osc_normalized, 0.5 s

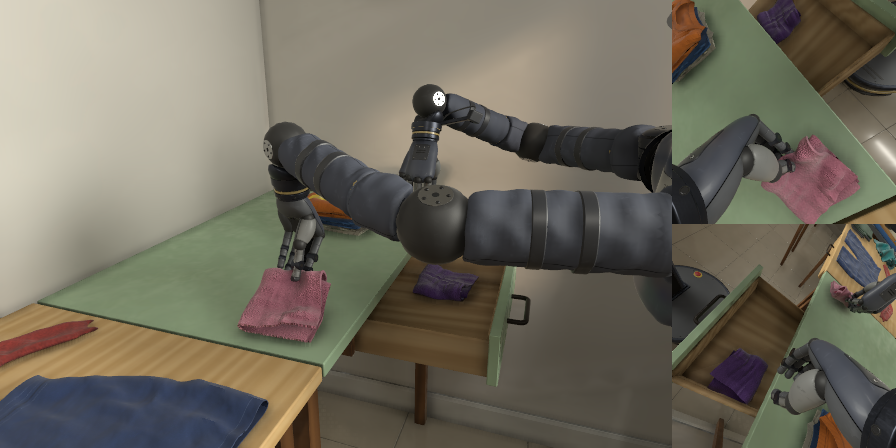R 514 -216 901, -2 -31 -95, 5 95 -31, 24, tips 15 27 125, 20 66 126, 4 67 126, -13 67 121, -27 69 109. L 654 148 862, 1 51 -86, 2 86 51, 4, tips 14 -34 126, 22 -52 126, 1 -53 126, -12 -47 122, -28 -49 110. Base. Camera 284 823 1201, 38 -87 -31, -92 -39 -4

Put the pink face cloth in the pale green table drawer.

[0.000, 0.000, 0.000, 0.000, 0.000, 0.000, 0.50, 0.000, 0.000, 0.000, 0.000, 0.000, 0.000, 0.000, 0.000, 0.000, 0.000, 0.000, 0.000, 0.000, 0.000, 0.000, -0.052, 0.041, 0.322, -0.009, -0.001, 0.000, 1.00, 0.000, 0.000, 0.000, 0.000, 0.000, 0.000, -0.003, 0.007, 0.000, 0.000, 0.000, 0.000, 0.000, 0.000, 0.000, 0.000, 0.000, 0.000]
